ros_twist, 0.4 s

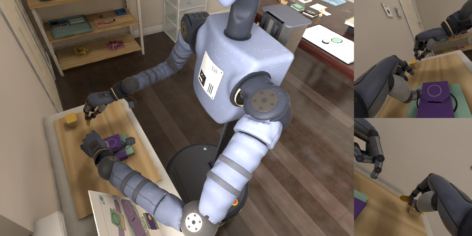R 550 -197 99, 61 7 -79, 78 9 62, 0, tips 15 42 124, 16 53 125, 6 45 63, -10 42 56, -22 42 51. L 524 -65 92, -5 -56 -83, -46 75 -48, 25, tips 16 -19 124, 15 -74 125, 6 -43 75, -10 -40 67, -21 -39 60. Base. Camera 444 496 821, -26 -60 -76, -93 36 3

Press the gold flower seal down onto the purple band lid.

right_twist: {linear: {x: -0.123, y: 0.191, z: -0.048}, angular: {x: 0.01, y: -0.21, z: -0.04}}
right_gripper: {position: 0.000}
right_thumb: {thumb_x: 0.000, thumb_y: 0.000, thumb_z: 0.000}
right_index: {index_x: 0.000, index_y: 0.000, index_z: 0.000}
right_middle: {middle_x: 0.000, middle_y: 0.000, middle_z: 0.000}
right_ring: {ring_x: 0.000, ring_y: 0.000, ring_z: 0.000}
right_little: {little_x: 0.000, little_y: 0.000, little_z: 0.000}
left_twist: {linear: {x: 0.000, y: 0.000, z: 0.000}, angular: {x: 0.00, y: 0.00, z: 0.00}}
left_gripper: {position: 0.025}
left_thumb: {thumb_x: 0.000, thumb_y: 0.000, thumb_z: 0.000}
left_index: {index_x: 0.000, index_y: 0.000, index_z: 0.000}
left_middle: {middle_x: 0.000, middle_y: 0.000, middle_z: 0.000}
left_ring: {ring_x: 0.000, ring_y: 0.000, ring_z: 0.000}
left_little: {little_x: 0.000, little_y: 0.000, little_z: 0.000}
cmd_vel: {linear: {x: 0.000, y: 0.000}, angular: {z: 0.000}}
